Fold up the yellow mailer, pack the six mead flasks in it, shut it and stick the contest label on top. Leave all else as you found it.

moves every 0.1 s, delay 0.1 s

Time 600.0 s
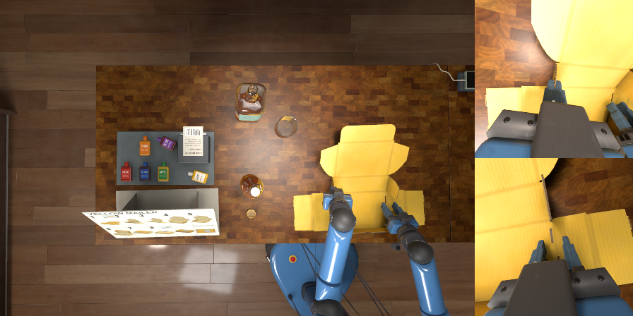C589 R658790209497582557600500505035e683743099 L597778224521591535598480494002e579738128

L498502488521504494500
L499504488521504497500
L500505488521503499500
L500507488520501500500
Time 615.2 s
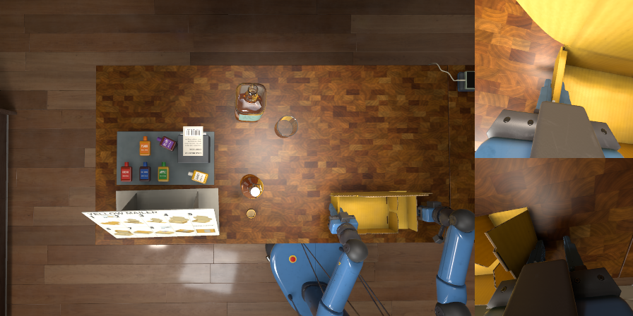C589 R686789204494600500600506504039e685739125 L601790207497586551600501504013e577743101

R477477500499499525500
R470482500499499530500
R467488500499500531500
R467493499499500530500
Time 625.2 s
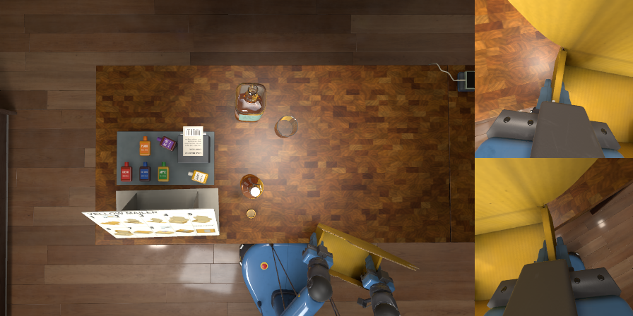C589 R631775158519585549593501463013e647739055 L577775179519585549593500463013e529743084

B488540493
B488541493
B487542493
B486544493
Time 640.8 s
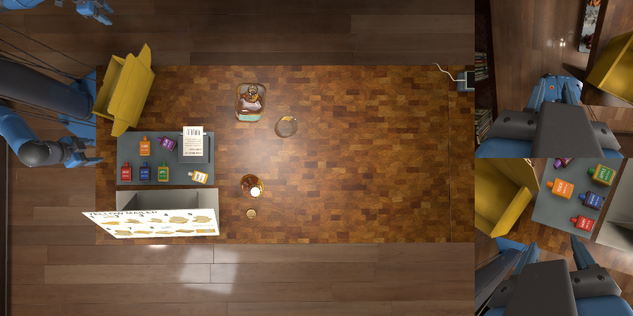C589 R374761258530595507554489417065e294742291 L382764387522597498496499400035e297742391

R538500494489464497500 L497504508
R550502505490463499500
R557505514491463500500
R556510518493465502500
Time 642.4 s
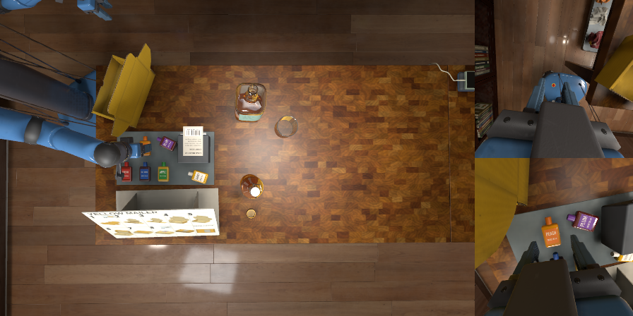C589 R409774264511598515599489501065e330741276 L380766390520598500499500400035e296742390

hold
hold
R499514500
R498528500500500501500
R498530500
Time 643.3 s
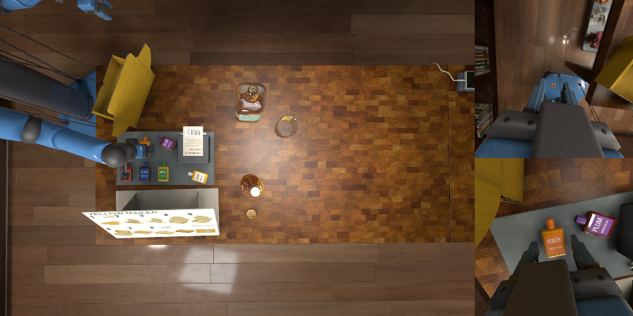C589 R409788264510598515599490501065e327741277 L380766390520598500499500400035e296742390

hold
hold
R500500500500500500472
hold
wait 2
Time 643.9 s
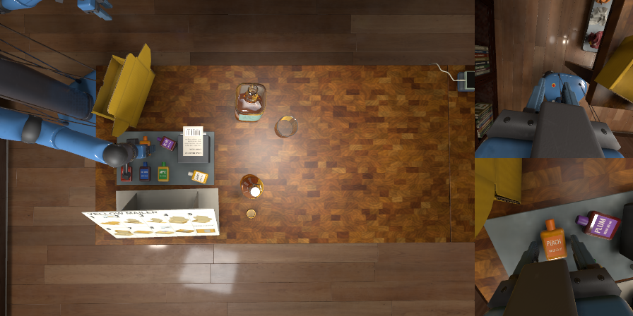C589 R409789264510598515599490501065e327741277 L380766390520598500499500400035e296742390

hold
hold
hold
hold
R500475500500500500490
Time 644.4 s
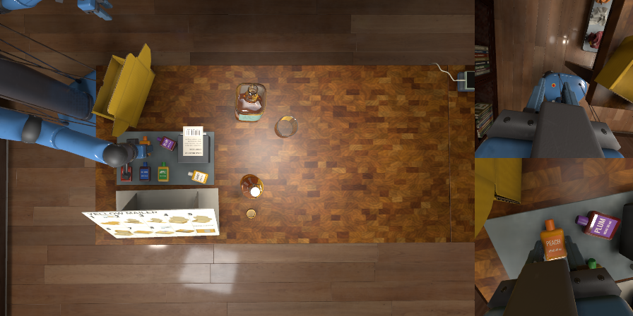C589 R409789264510598515599490501044e327741277 L380766390520598500499500400035e296742390

R500452499500500499500
R500448498498501495500
R498457492496505491500
R484476467490515494500
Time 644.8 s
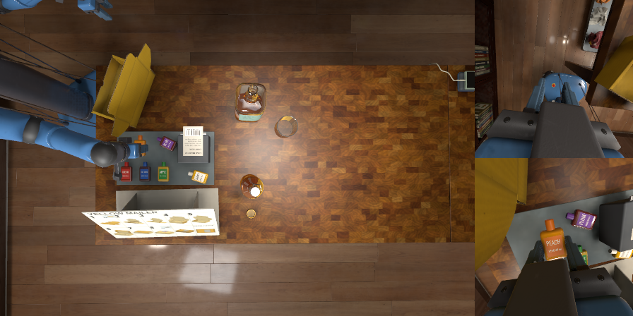C589 R409771263516598512599484499044e328741277 L381766390520598500499500400035e296742390

R468492442483526498500
R457498443480532495500
R451498460479533490500
R451496497484528490500
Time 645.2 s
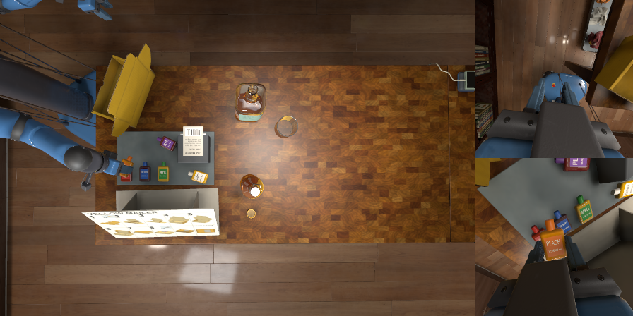C589 R395767241523595480590471466044e316743279 L381766390520598500499500400035e296742390

R457494534491521492500
R467494554498515494500
R478494562504510495500
R486495566508509494500
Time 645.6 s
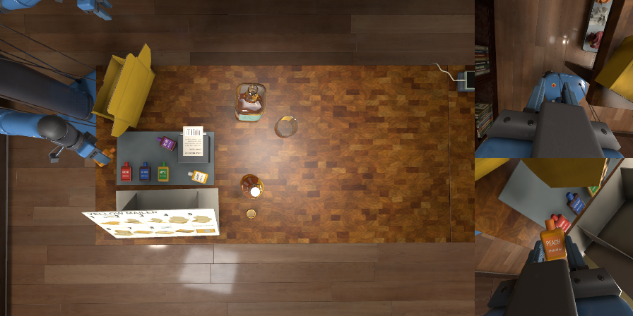C589 R377765257526589463572457445044e290741285 L380766391520598499499500400035e296742390

R491495567512509493500
R497493568517510491500 L500500499
R502492570521513489500
R510491570526518487500
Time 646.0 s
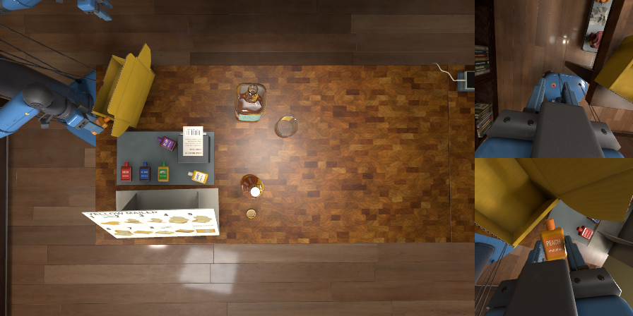C589 R374762286533591477556461427044e286740274 L380766390520598500499500400035e296742390

R519490567530523486500
R526495558530528490500
R530502549527532496500
R531513546520534507500
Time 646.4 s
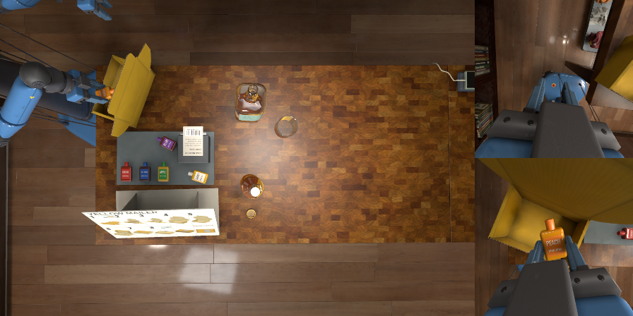C589 R381759311544590498523486404044e295742273 L380766390520598500499500400035e296742390

R528522546513533517500
R522522540506526518500
R514517531503517514500
R506509517502509508500
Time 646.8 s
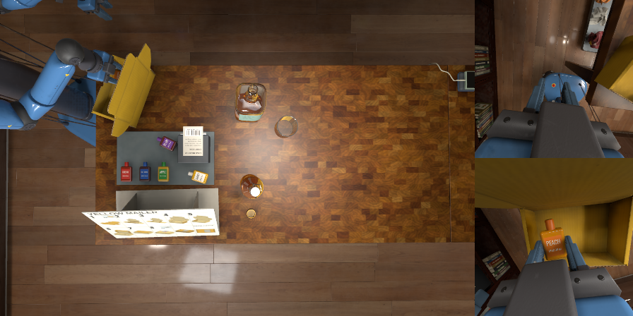C589 R393768332523597498473505404044e318743288 L381766390520598500499500400035e296742390

hold
hold
hold
hold
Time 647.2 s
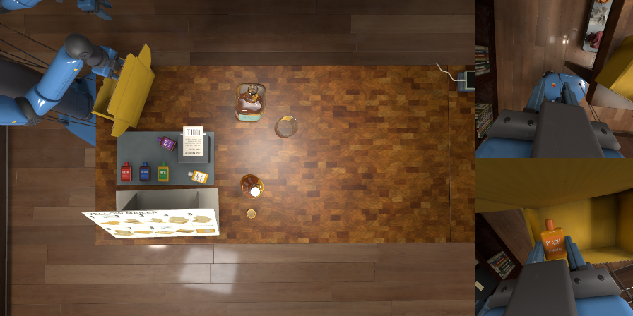C589 R394769335519598498468505406044e323742292 L380766390520598500499500400035e296742390

R501500501
R502500502
R502500502
hold
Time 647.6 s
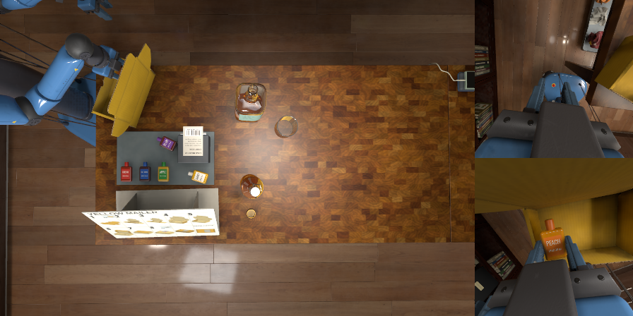C589 R394769335519598498468505405044e323742292 L381766390520598499499500400035e296742390

hold
R498519499499500502500
R498538499497500504500
R499540499498500503500
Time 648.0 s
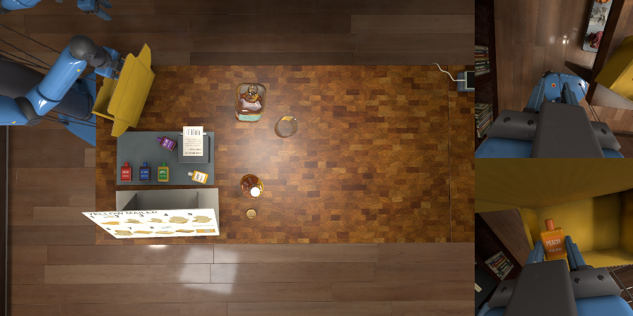C589 R394776335517599497468502405044e323742292 L380766390520598500499500400035e296742390

R500534500499500502500
R500525500
R499516500500500500514
R499508500500500499509
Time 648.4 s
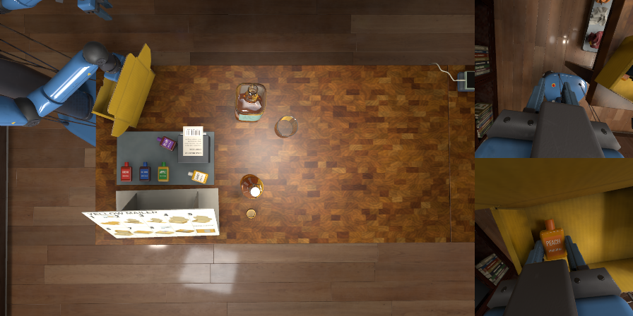C589 R394789335514599495467499405044e322742291 L380766390520598500499500400035e296742390

hold
hold
hold
hold
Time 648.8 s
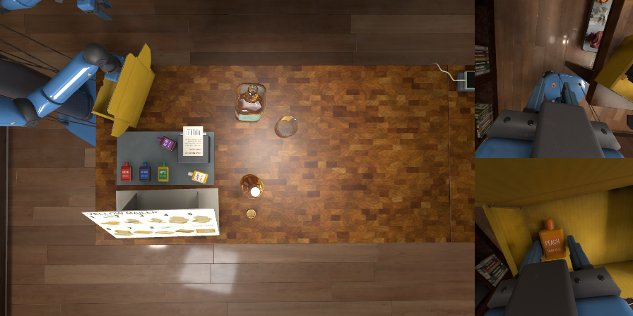C589 R394791335514599495468500405053e321742291 L380766390520598500499500400035e296742390

hold
hold
hold
hold
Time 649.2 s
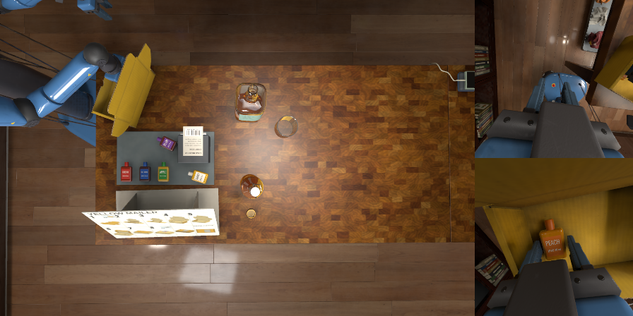C589 R394791335515599495468500405053e321742291 L380766390520598500499500400035e296742390

R499499499
hold
hold
R500480499
R500459500501500500500
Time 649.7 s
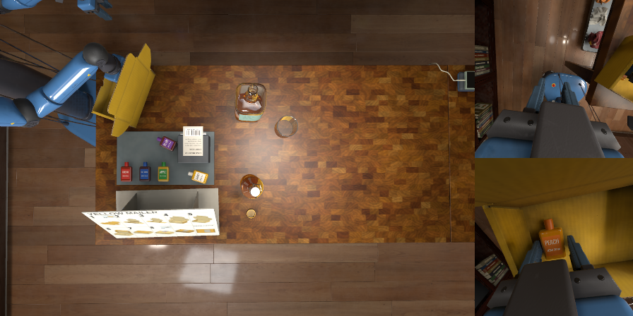C589 R394791335515599495468500405053e321742291 L380766390520598500499500400035e296742390

R501449501503500497500
R500448498504499493540
R491457481504497491540
R481469462503495492540
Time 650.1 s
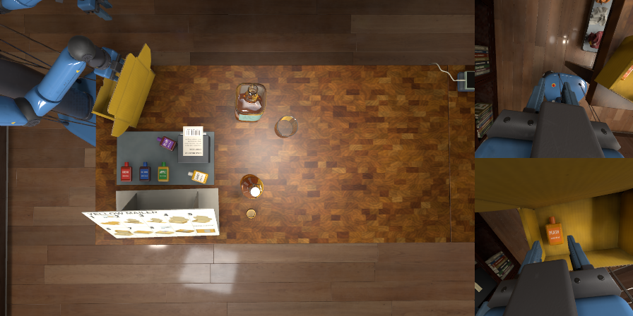C589 R394770334520598499468505405053e322742291 L380766390520598499499500400035e296742390

R474482446501494495540
R472492436498494498540
R474497433496494500531
R478499433494494502500
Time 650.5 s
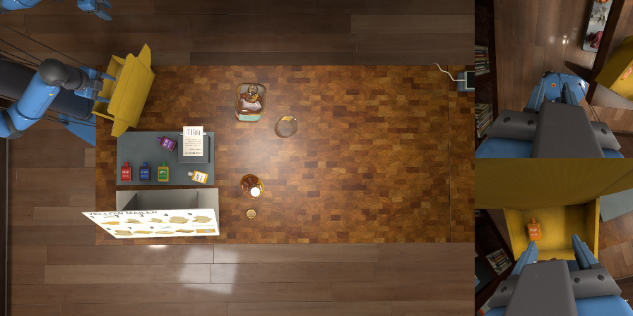C589 R384761312528596503477510403077e305743280 L380766390520598499499500400035e296742390

R490500434494494502500
R502500434495494501500
R509500432495494500500
R512500431494495500500
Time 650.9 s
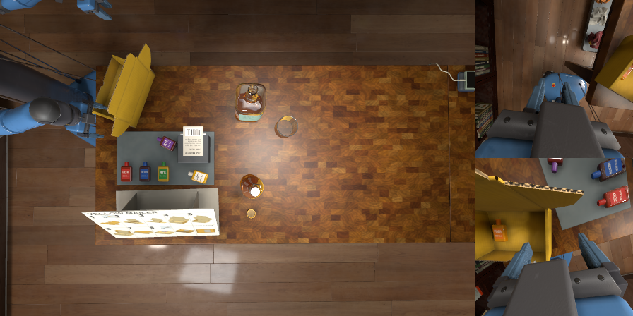C589 R379761283526597500487503401094e294742282 L380766390520598499499500400035e296742390

R514501432495495500500
R515503436496495500500
R517510442497495503500
R519518451499495505500
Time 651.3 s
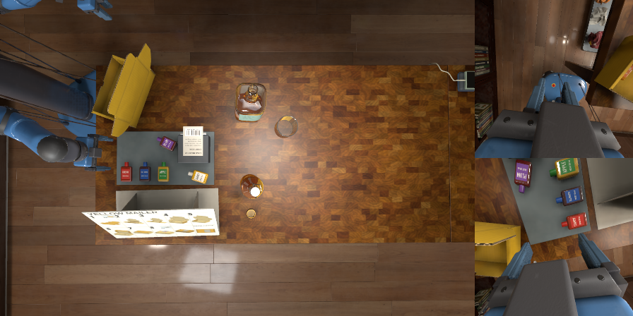C589 R385761254526596497495498400094e306743283 L380766390520598499499500400035e296742390

R513527470501497507500
R504532489502498508500
R500521498502499505500
R499506500
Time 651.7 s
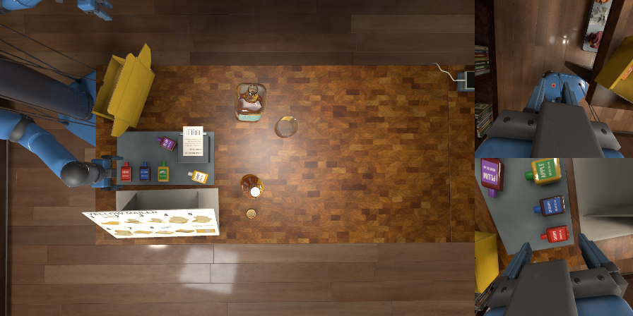C589 R391773240516599500501500400094e317743278 L381766390520598500499500400035e296742390

hold
hold
R499514500
R499528500
